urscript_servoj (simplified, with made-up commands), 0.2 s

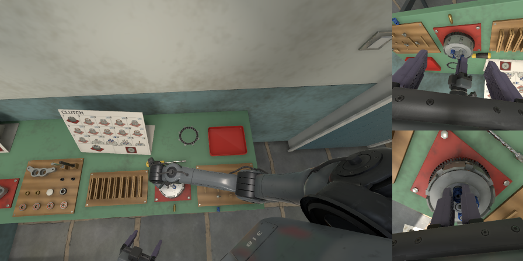R joints 10 -5 -40 62 -9 -73 -141, 374 22 867, 0 0 -100, 15 -99 0, 17. L joints -43 46 -8 124 -36 -26 19, 211 205 1010, 27 -48 -83, 85 53 -2, 94. Torso joints 696. Base. Head -39 69. Camera 203 -36 1803, 28 -23 -93, -64 -77 0
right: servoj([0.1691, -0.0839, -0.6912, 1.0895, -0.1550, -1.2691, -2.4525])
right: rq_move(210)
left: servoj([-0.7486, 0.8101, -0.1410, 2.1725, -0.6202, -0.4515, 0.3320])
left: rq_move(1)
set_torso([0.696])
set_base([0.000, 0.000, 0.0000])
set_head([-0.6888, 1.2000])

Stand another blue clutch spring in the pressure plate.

right: servoj([0.1752, -0.0867, -0.6944, 1.0665, -0.1539, -1.2517, -2.4511])
right: rq_move(255)
set_base([0.000, 0.000, 0.0002])
